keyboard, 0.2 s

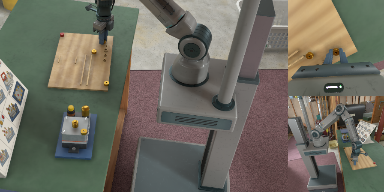R -94 1261 1724, 0 100 0, 47 0 88, 21. Base. Camera 1286, 5 68 73, 100 -8 0

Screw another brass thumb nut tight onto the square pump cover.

> d1 r6 x21
